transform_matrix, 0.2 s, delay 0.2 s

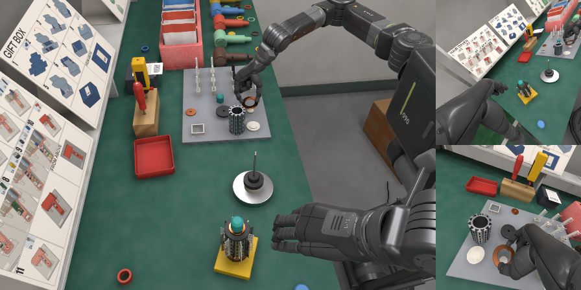R 463 -305 79, -7 32 -94, 97 -19 -14, 25, tips 15 18 124, 16 71 125, 7 45 63, -10 42 56, -22 42 51. L 436 350 334, -9 -15 -98, -86 50 0, 96, tips 15 12 123, 21 -106 124, 4 -106 125, -13 -107 122, -28 -104 102. Base. Camera 594 593 840, -1 -67 -74, -100 6 -3
right matrix: 0.221 0.972 -0.073 0.463 0.929 -0.187 0.319 -0.305 0.297 -0.139 -0.945 0.079; gripper: 0.025; thumb: 0.015 0.018 0.124; index: 0.016 0.071 0.125; middle: 0.007 0.045 0.063; ring: -0.010 0.042 0.056; little: -0.022 0.042 0.051
left matrix: -0.494 -0.865 -0.091 0.436 -0.851 0.502 -0.152 0.350 0.177 0.003 -0.984 0.334; gripper: 0.096; thumb: 0.015 0.012 0.123; index: 0.021 -0.106 0.124; middle: 0.004 -0.106 0.125; ring: -0.013 -0.107 0.122; little: -0.028 -0.104 0.102
base: 0.000 0.000 0.000

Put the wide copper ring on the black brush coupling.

right matrix: 0.208 0.978 -0.027 0.467 0.918 -0.186 0.349 -0.259 0.337 -0.097 -0.937 0.156; gripper: 0.010; thumb: 0.016 0.030 0.123; index: 0.017 0.060 0.123; ring: -0.011 0.042 0.057
left matrix: -0.494 -0.865 -0.091 0.436 -0.851 0.502 -0.153 0.350 0.178 0.002 -0.984 0.334
